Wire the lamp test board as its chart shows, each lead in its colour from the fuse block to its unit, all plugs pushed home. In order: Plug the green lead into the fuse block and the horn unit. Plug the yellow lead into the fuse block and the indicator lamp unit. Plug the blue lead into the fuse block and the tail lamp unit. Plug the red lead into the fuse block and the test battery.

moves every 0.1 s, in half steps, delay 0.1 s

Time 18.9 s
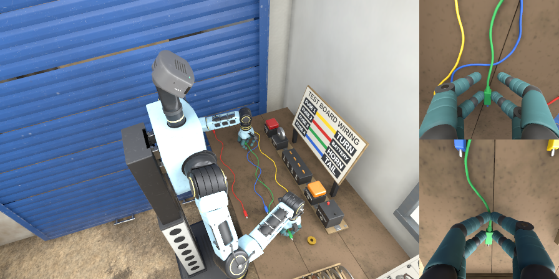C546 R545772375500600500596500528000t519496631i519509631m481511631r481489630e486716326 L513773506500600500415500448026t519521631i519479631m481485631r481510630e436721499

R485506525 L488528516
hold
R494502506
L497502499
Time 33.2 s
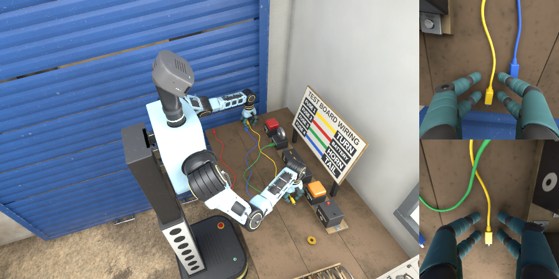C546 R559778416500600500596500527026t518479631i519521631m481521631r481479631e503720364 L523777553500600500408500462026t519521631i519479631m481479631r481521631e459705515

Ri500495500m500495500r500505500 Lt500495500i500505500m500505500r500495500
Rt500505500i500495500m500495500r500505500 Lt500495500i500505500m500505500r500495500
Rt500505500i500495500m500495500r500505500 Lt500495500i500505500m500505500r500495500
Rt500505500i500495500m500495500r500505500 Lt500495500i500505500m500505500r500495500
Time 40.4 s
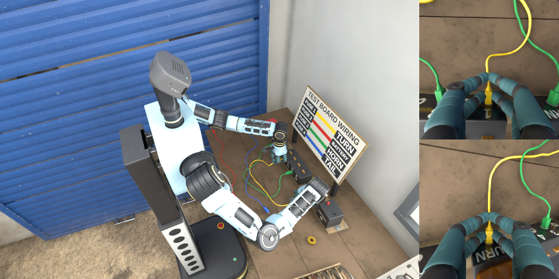C546 R569770407492594533471466589000t519495631i519506631m481511631r481489631e515710342 L552770467499600500473500596000t519505631i519493631m481488631r481510631e481705486

R504500502 L504500502
R496500500 L496500500
R490498499 L491500501
L491498501
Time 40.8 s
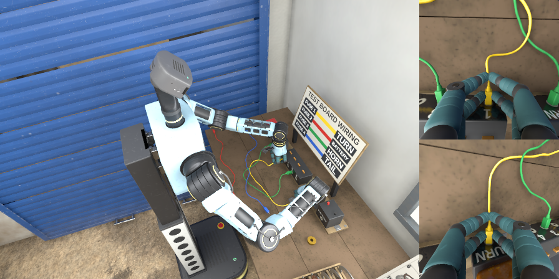C546 R568771407492594533471466589000t519495631i519506631m481511631r481489631e514711341 L552770467499600500473500596000t519505631i519493631m481488631r481511631e479707487

L493498500
R493498500
hold
hold
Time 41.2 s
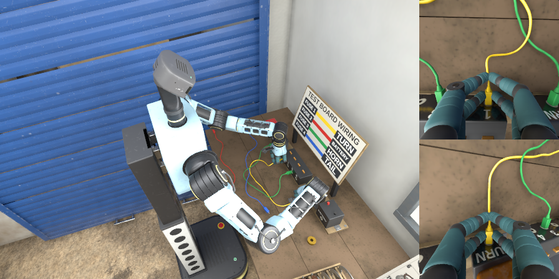C546 R568771407492594534472466590000t518495631i519506631m481511631r481489631e513711340 L552770467500600500473500596000t519505631i519493631m481488631r481511631e478708488

hold
Rm500463475 Lt500475484i500536473m500536476r500464475
Rt500516490i500474482m500472483r500527484 Lt500484489i500526482m500527484r500473483
Rt500498497i500496495m500492495r500507495 Lt500501497i500505495m500508495r500493495
Rt500485500i500513500m500508500r500492500 Lt500514500i500488500m500493500r500508500
Rt500484501i500517501m500510500r500490501 Lt500516500i500485500m500490500r500511500
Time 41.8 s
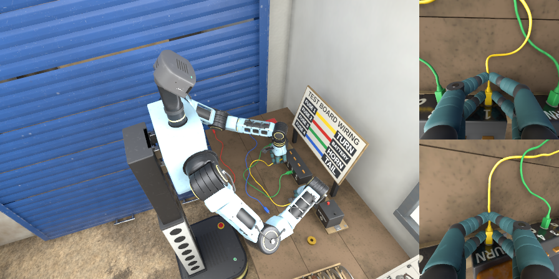C546 R568771407492594534472466589000t518493630i519506630m481512631r481488630e513711340 L552770467500600500473500596000t519508630i519493630m481487631r481512631e478708488

Rt500485502i500519502m500511501r500490501 Lt500516502i500483502m500490501r500511501
Rt500494501i500511501m500507501r500494501 Lt500507501i500490501m500494501r500507501
Ri500503500m500502500r500498500 Lt500501500i500497500m500498500r500502500
R498498501t500501500i500499500 L498498501t500498500
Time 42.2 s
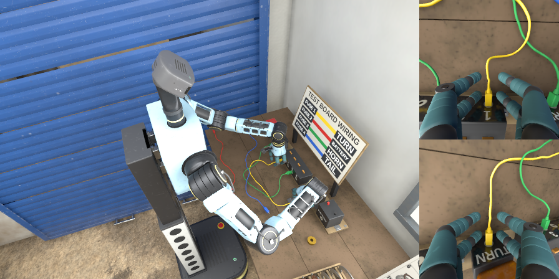C546 R567770406492594534472466589029t518478631i519523631m481522631r481478631e513711340 L551770466500600500473500596030t519523631i519478631m481478631r481522631e478708488

R495488496 L493484500
R491474489 L485468497i500501500
R481456479i500499500 L468444493
R468442472500502500500 L451430491502496499500
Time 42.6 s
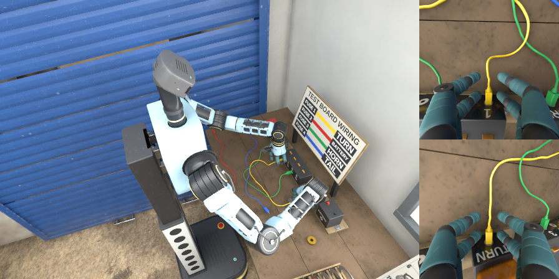C546 R567768406492594534472466589026t518479631i519522631m481521631r481479631e512710337 L550767466500600500473500596027t519521631i519478631m481479631r481521631e476708490

R445432465498506497500 L428426500503486489500
R425432463495514491500 L413434514503472477500e408544549
R414446471494528482500 L413456534502458464500e381546553
R413464486491540473500e427498438 L424478551501448453500e367542550
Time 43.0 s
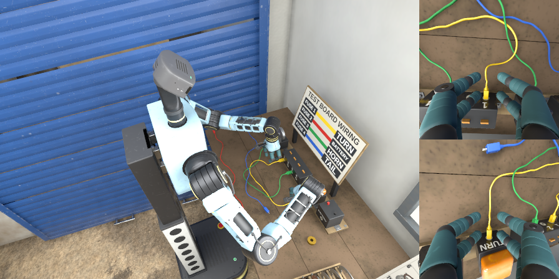C546 R559758400497595533475468591026t518479631i519521631m481521631r481479631e506708325 L540756466508600502465501594026t519521631i519479631m481479631r481521631e464714497

R422484501494550466500 L439496566498440448500
R431496512497556463500 L448506574494438446500
R437500518502560464500 L456510583488434447500
R436502521507564468500 L458508591484430449500
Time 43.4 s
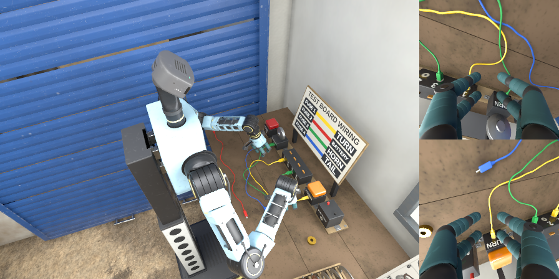C546 R548756399522594526495474596026t518479631i519521631m481521631r481479631e493710320 L531755476533594507439516578026t519521631i519479631m481479631r481521631e441719504

R430500522513570479500 L459506605478426455500
R423498522519574489500 L462502617473422462500
R418498522522576506500 L463502631468418472500
R420502521524574518500 L464506641465416483500
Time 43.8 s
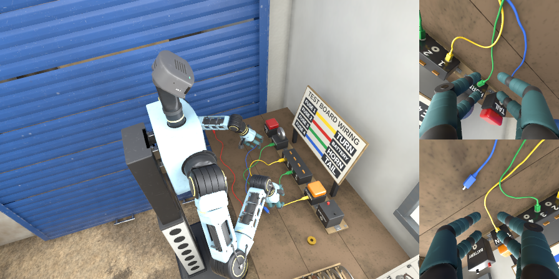C546 R537756402541589521528466590026t518479631i519521631m481521631r481479631e479716324 L525756493551585513420541545026t519521631i519479631m481478631r481521631e422717506

R422512520527570526500 L464516646463416496500
R425522518525566527500 L463526644465420507500
R432532514523558524500 L466532629468428512500
R440536512518550519500 L469534610472440516500
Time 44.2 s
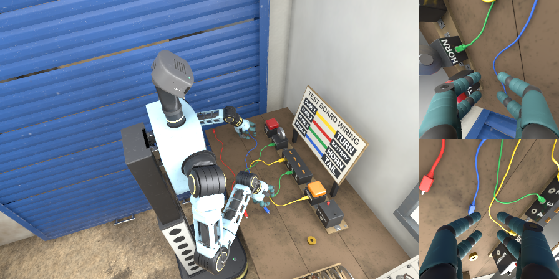C546 R525758405537591518563461567026t518479631i519521631m481521631r481479631e465719331 L520759516546587517412547497026t519521631i519479631m481478631r481521631e418716505

R451534508515538514500 L476530586479454515500
R462530506511528510500 L482526561485466514500
R476520502 L489516537
R487510501504508502500
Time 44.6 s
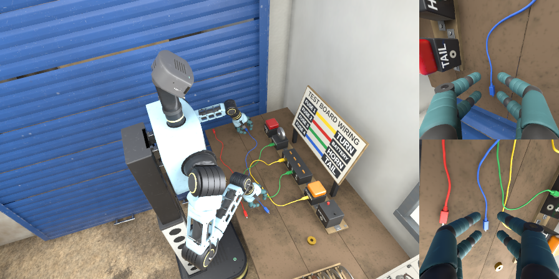C546 R518764407533593518579462549026t518479631i519521631m481521631r481479631e457718333 L516764529535592516413538470026t519521631i519479631m481478631r481521631e422717506

hold
L498498501500498500500
hold
hold
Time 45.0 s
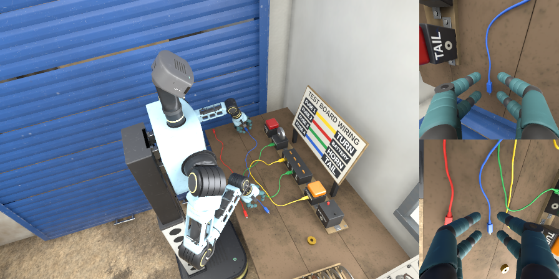C546 R516764407533593518580462547026t518479631i519521631m481521631r481479631e456718333 L515765531533593517413537467026t519521631i519479631m481478631r481521631e422717506

hold
hold
R501500497 L500498496
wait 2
R501500497
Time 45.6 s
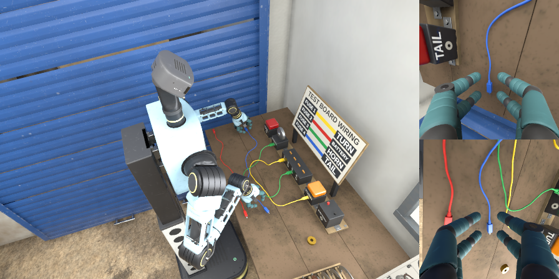C546 R517765407533593518580462547026t518479631i519521631m481521631r481479631e457718333 L515765531533593517413537467026t519521631i519479631m481478631r481521631e422717506

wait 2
R503502498498500504500 L501500502499500505500
R508506498494500510500 L503504505496498509500
R512508497491500517500 L506506510493498516500
R519512496488500523500 L510510513489498520500
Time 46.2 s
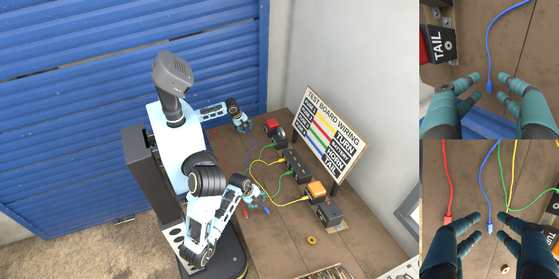C546 R517765407530594517581465547026t518479631i519521631m481521631r481479631e458720335 L515765531530594516412534466026t519521631i519479631m481478631r481521631e425717507

R526516497484500528500 L513516518486498527500
R530520496482500533500 L515520521482498533500
R532524495482498536500 L516524523482498536500
R530528496482498536500 L516526523483498535500
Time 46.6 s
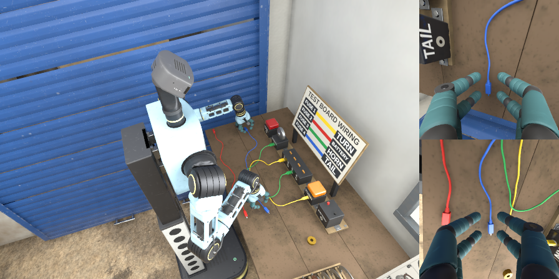C546 R521768406516598508585482550026t518479631i519521631m481521631r481479631e467724343 L517768534516598508409518463026t519521631i519479631m481478631r481521631e437715509

R524536498486498527500 L512532516487498529500
R515542498490500519500 L506538510492498518500
R506540499 L502538503
R501534497 L499532498
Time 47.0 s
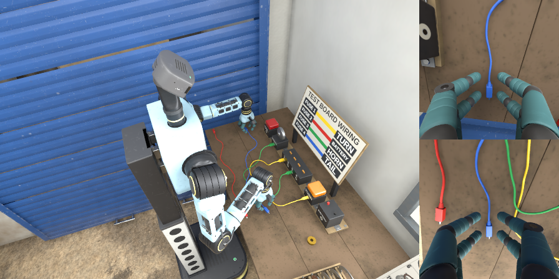C546 R525774406501600500586499551026t518479631i519521631m481521631r481479631e473726349 L519774537501600501408501461026t519521631i519479631m481478631r481521631e447713510

L497520499
L497510499500500500500
R499504498
L499500498
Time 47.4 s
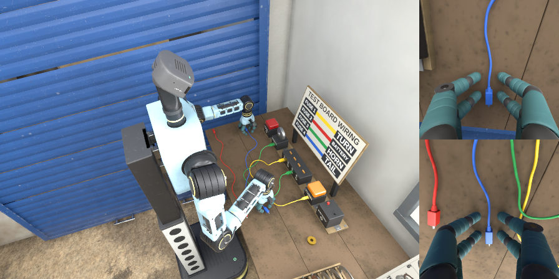C546 R525778406500600500586500551026t518479631i519521631m481521631r481479631e473726350 L519777537500600500408500461026t519521631i519479631m481478631r481521631e448713510

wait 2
Rt500505500i500495500m500495500r500505500 Lt500495500i500505500m500504500r500496500
hold
Rt500505500i500495500r500505500 Lt500495500m500504500r500496500
Rt500505500i500495500m500495500r500505500 Lt500495500i500505500m500504500r500496500
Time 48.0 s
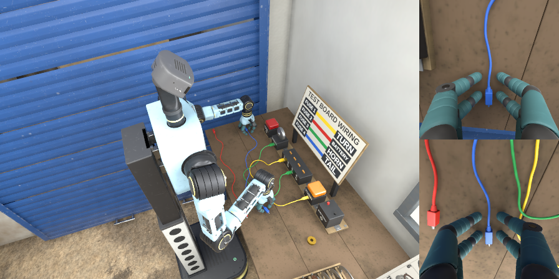C546 R525778406500600500586500551019t518483631i519518631m481518631r481482631e473726350 L519777537500600500408500461019t519518631i519482631m481481631r481518631e448713510

Rt500505500i500495500m500495500r500505500 Lt500495500i500505500m500504500r500496500
Rt500505500i500495500m500495500r500505500 Lt500495500i500505500m500504500r500496500
Rt500505500i500495500m500495500r500505500 Lt500495500i500505500m500504500r500496500
Rt500505500i500495500m500499500r500501500 Lt500495500i500505500m500504500r500496500
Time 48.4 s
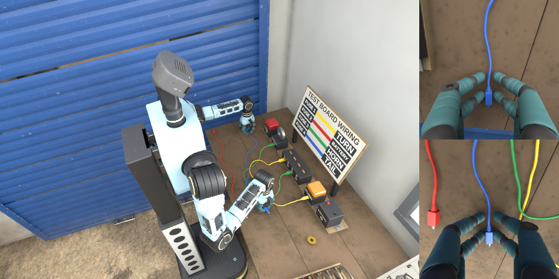C546 R525777406500600500586500551009t518488631i519513631m481514631r481486631e473726350 L519777537500600500408500461010t519513631i519487631m481485631r481514631e448713510

Rt500505500i500495500 Lt500495500i500505500m500504500r500496500
Rt500506500i500495500 Lt500495500i500505500m500499500r500501500
Rt500506500i500495500 Lt500495500i500505500r500501500
Rt500506500i500494500 Lt500494500i500505500
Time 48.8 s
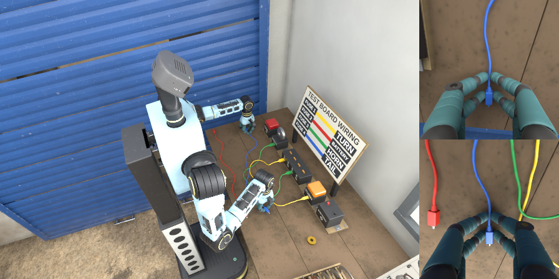C546 R525777406500600500586500551001t518493632i519510632m481514631r481486631e473726350 L519777537500600500408500461001t519508632i519491631m481486631r481514631e448713510

Rt500507499i500493499 Lt500493500i500506500
Rt500504498i500496498m500498499r500502499 Lt500492499i500508499
Rt500514493i500481490m500483493r500517493 Lt500487494i500518492m500515495r500484494
Rt500523486i500467479m500470483r500530483 Lt500477486i500532480m500530485r500470484
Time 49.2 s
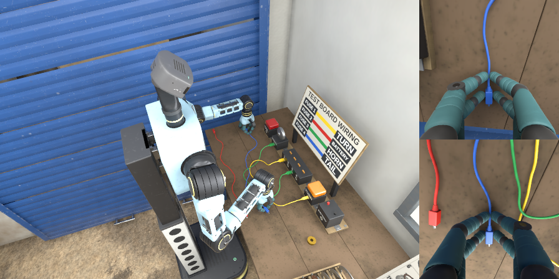C546 R525777406500600500586500551000t518494633i519510633m481514631r481487631e473726350 L519777537500600500408500461000t519507634i519491634m481485631r481514631e448713510

Rt500529481i500460470m500462475r500538475 Lt500470479i500541468m500538475r500461474
hold
R499496498499498498500i500461471r500536475 L499494498t500472481r500463475
R499482498499496498500 L496480498502506499500
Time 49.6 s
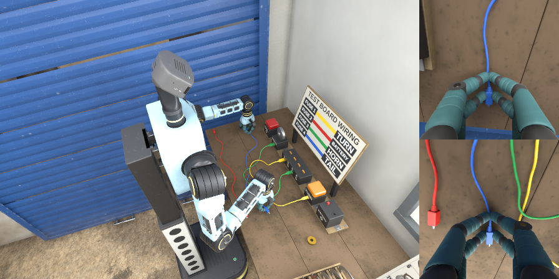C546 R525777406499600500586500551000t518495632i519508632m481512631r481489631e473726350 L519777537500600500408500461000t519504631i519494632m481489630r481511631e448713510

R496460498499492498500 L495456496502514496500
R492436498499484498500 L489430493505524493500
R481416499501472497500 L482414485509538488500i500538470
R470400504502454496500 L474408478515552482500
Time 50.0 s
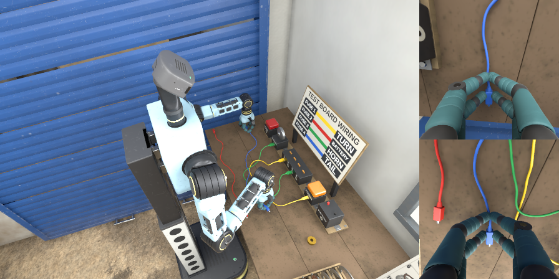C546 R524771406501600500583500556000t518495632i519508632m481512631r481489631e474726348 L518770537503600502405503469000t519504631i519494632m481489631r481511631e443713512

R463398508502440492500 L468414472519564477500
R463406512502428487500 L464426470524572474500
R477426520501424481500 L466440466527578475500
R498446529499422475500 L470450464529580478500
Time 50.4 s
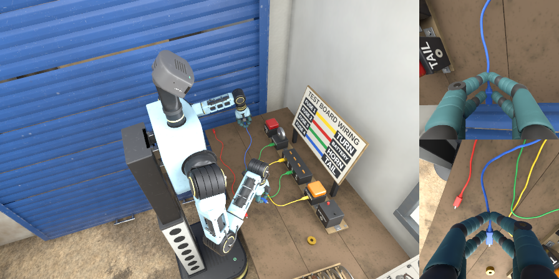C546 R519755407506600502561495579000t518496632i519508632m481512631r481490631e479724344 L514757533517598510401517503000t519504631i519494632m481489630r481511631e427710516

R525466539497426467500 L478462462530584485500
R548484546497432460500 L487472461529586490500
R569498555494434457500 L496482461527588496500e467462526
R585510562491436457500 L505490460524588502500
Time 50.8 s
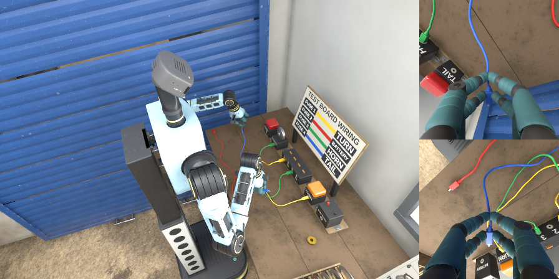C546 R524750414522597506524488596000t519496632i519508632m481512631r481489631e489723343 L511751528531594515415520549000t519504631i519494632m481489630r481511631e417704520

R591528565488436468500 L513504462521588509500
R588550564484440488500t500527482 L522520462519588517500
R580566558480450514500 L532546467513580527500
R569572548482464533500 L546572476503566537500
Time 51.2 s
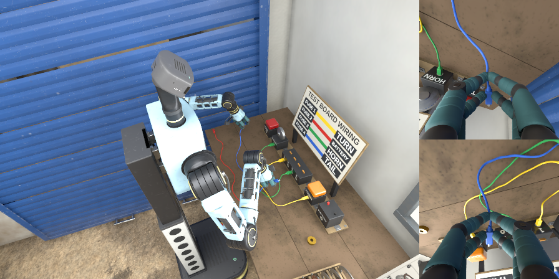C546 R538755424534594508489495599000t519496632i519507632m481512631r481489631e501721349 L514752522532594511447508585000t519504631i519494632m481489630r481511631e421701524

R562568538486476543500 L558584485497550543500
R558560529488484544500 L570580494495534542500
R554548522492492537500 L568562497493520536500
R546534515496496528500 L558540501495510526500
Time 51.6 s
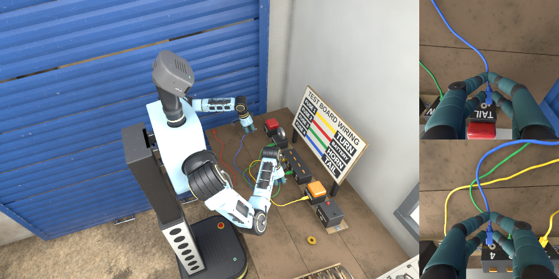C546 R548767431512599502475501597000t518496632i519507631m481512631r481489631e509718362 L523766521512599503471501596000t519504631i519494632m481489630r481511631e442707520

R532520511498498517500 L539522500497504518500
L521510500
hold
hold
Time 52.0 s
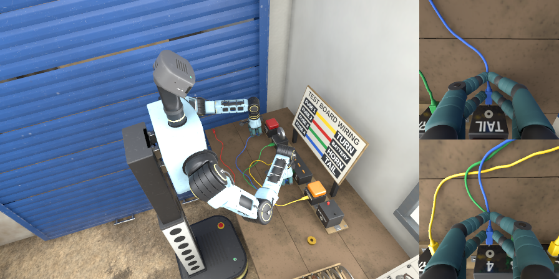C546 R553770433502600500474500597000t518496632i519507631m481512631r481489631e512715367 L529770521502600500474500597000t519504631i519494632m481489630r481511631e451707517

L500498500
hold
R501500497
hold
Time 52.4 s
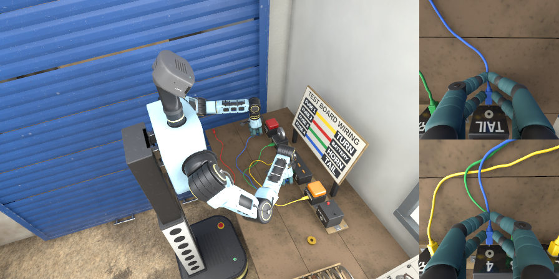C546 R553770433502600500474500597000t518496632i519507631m481512631r481489631e512715367 L529770521502600500474500597000t519504631i519494632m481489630r481511631e452707517

hold
hold
R507498500501498502500 L504498500
R515498503499496503500 L513496502
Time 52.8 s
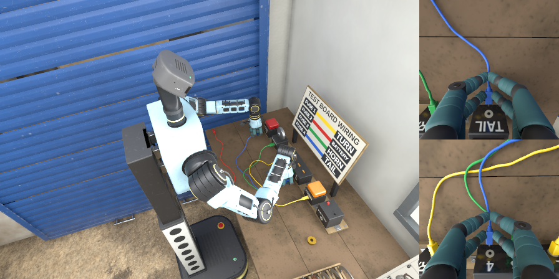C546 R553770433502600500474500597000t518496631i519506631m481512631r481489631e512715367 L529770521502600501474500597000t519503631i519494632m481489630r481511631e452707517

R521498504499496503500 L521496504
R524500505499496503500 L524496505500502500500
R523498503 L523498503
R520498502 L518498503
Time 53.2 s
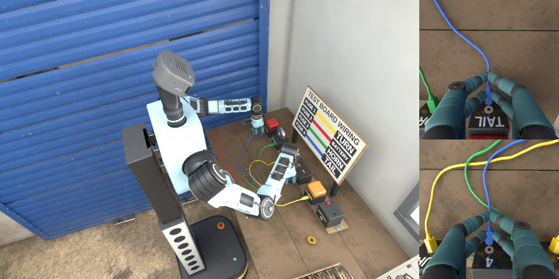C546 R557770434500600500472500596000t518496631i519506631m481512631r481489631e515713369 L533770522502600500475500597000t519503631i519494632m481489630r481511631e456706516

R518498503 L517498502
R516498504 L518498503
R516498504 L516498504
R520498502 L519498505
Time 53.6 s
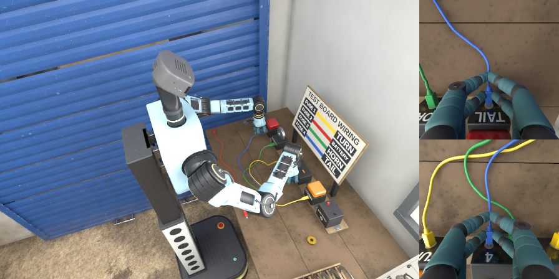C546 R559770434500600500472500596000t518496631i519506631m481512631r481489631e516712371 L535770523502600500475500597000t519503631i519494632m481489631r481511631e459705515

R523500503 L524498505
R525500504 L524500505
R525500504 L524498505
R524500505 L524500505
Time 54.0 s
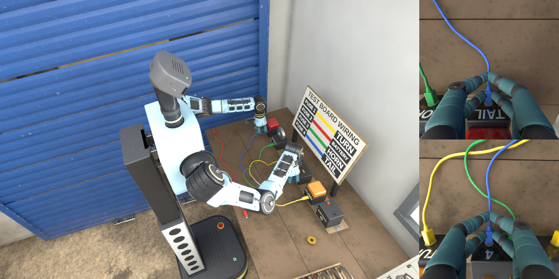C546 R561770435499600500472500596000t518496631i519506631m481512631r481489631e517711373 L537770523502600500475500597000t519503631i519494632m481489631r481511631e462704514

R518500503
hold
R511500503 L510500501
R504500500 L504498500
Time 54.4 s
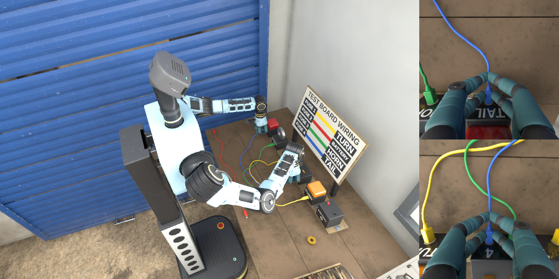C546 R561770435499600500471500596000t518496631i519506631m481512631r481489631e517710374 L537770523501600500475500597000t519503631i519494632m481489631r481511631e462704513

R496500498 L496498498
R491500496 L491498496
hold
hold
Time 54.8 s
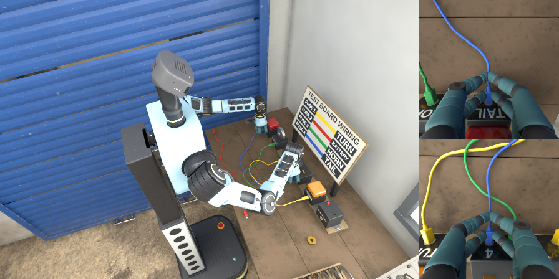C546 R561770435500600500472500596000t518496631i519506631m481512631r481489631e516712372 L537770523502600500475500597000t519503631i519494632m481489631r481511631e460705515

L494498497
hold
hold
hold
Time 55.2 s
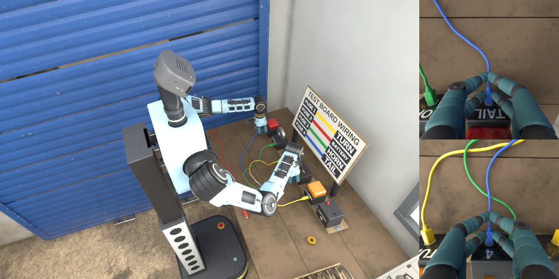C546 R561770435500600500472500596000t518496631i519506631m481512631r481489631e516712371 L536770523502600500475500597000t519503631i519494632m481489631r481511631e459705515

Rt500523485i500467476m500467479r500532479 Lt500478486i500535474m500533479r500467478
R494498497t500508493i500484489m500482490r500517490 Lt500493494i500517488m500518490r500482490
Rt500490499i500506499m500501499r500497499 Lt500511500i500494498m500498499r500502499
Rt500484500i500515500m500509500r500490500 Lt500517500i500485499m500491500r500510500
Rt500483501i500518501m500510501r500489501 Lt500517501i500482500m500489501r500511500
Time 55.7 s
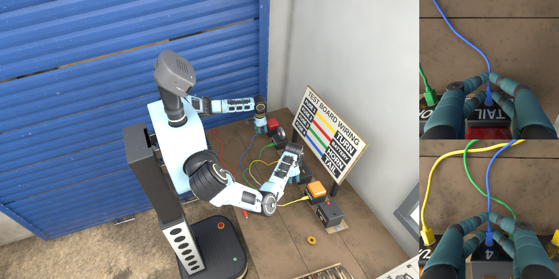C546 R560770435500600500472500596004t518489630i519509630m481514630r481486630e516712371 L536770523502600500475500597005t519511630i519491630m481486630r481514630e459705515

Rt500489501i500516501m500510501r500490501 Lt500510501i500486501m500490501r500510501
Rt500496500i500506500m500504500r500496500 Li500494500m500496500r500504500
Ri500501500m500501500r500499500 Li500499500m500499500
R499492498t500501500i500498500m500499500r500501500 L498492497m500501500r500499500
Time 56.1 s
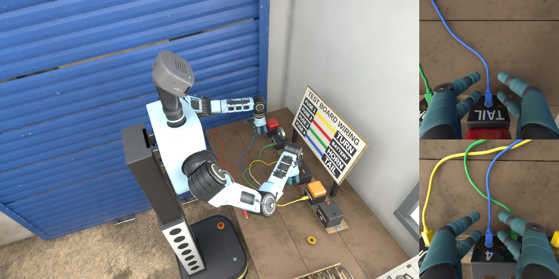C546 R560770435500600500472500596028t518478631i519523631m481522631r481478631e516712371 L536770523502600500475500597027t519521631i519478631m481478631r481522631e459705515

R493476495 L493478495
R479456491 L480458493
R461436488 L464440491
R439428482502506496500 L442430488502494496500
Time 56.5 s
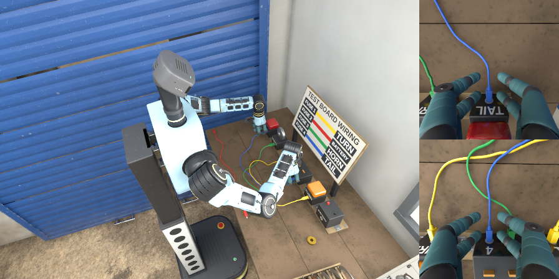C546 R558765434501600500472500596026t518479631i519521631m481521631r481479631e516713369 L534765522502600501475500597027t519521631i519478631m481479631r481521631e456705517

R412428472509518488500 L413428486505484488500
R400444468516532477500e427544427 L395440487508472477500e366496536
R398466464526546469500 L393462491512460465500
R408486466533556465500 L399484497512450456500
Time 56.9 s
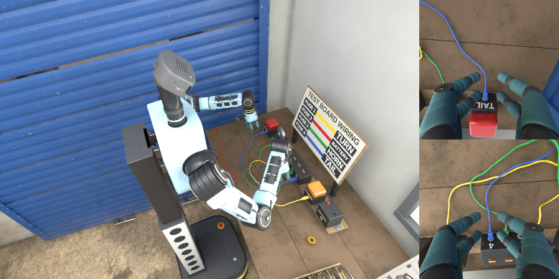C546 R544755430512599507485495599026t518479631i519521631m481521631r481479631e506719358 L520755521513599506463499593027t519521631i519478631m481479631r481521631e436704523

R418500467540560465500 L411500503510444450500
R421504467543566470500 L416508507505440449500
R417504465546570480500 L413510509499436450500e353466474
R413502463543576494500 L406506513489432458500e361472456
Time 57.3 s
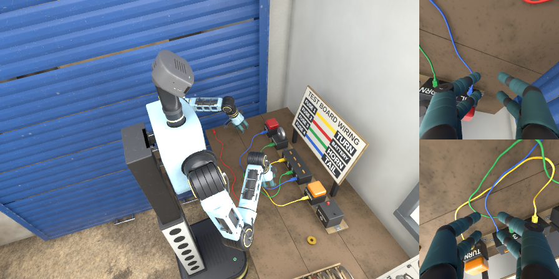C546 R532756425533592521516473595026t518479631i519521631m481521631r481479631e488723344 L506756522535592518436510576027t519521631i519478631m481479631r481521631e412699522

R410498460535580512500 L396502516482426469500e373482437
R410496457525580527500 L390500525475420485500
R413498458515578538500 L386502531470418497500
R415508457509578543500 L386510534468418505500
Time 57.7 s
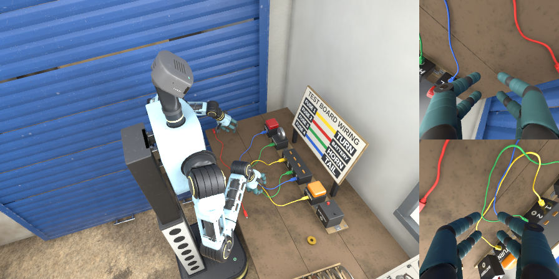C546 R518755418533592522557463573026t518479631i519521631m481521631r481479631e470723339 L490756525539590522413527542027t519521631i519478631m481479631r481521631e393697512

R416520454505576544500 L384522535470420508500
R417530453503574540500 L387532533476424507500
R423538455500566532500 L395538531481432504500
R433538460502556524500 L412538524487444501500
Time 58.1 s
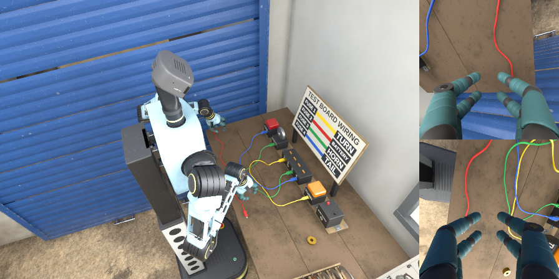C546 R505759411519597514588477543026t518479631i519521631m481521631r481479631e455720340 L472760531527594522404528499027t519521631i519478631m481479631r481521631e384697500

R447534468500544516500 L432534519491456501500
R464526477502530511500 L454526513496472500500
L476516507498484501500
hold
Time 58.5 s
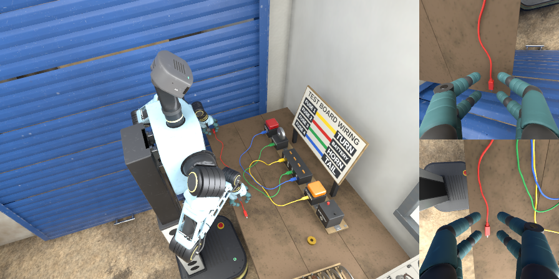C546 R498764407514598511596484524026t518479631i519521631m481521631r481479631e447717338 L463765533523595523406528480027t519521631i519478631m481479631r481521631e381697493

hold
hold
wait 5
R504504495497500502500 L504502502498500504500
R508510493494500506500 L508506507492500509500
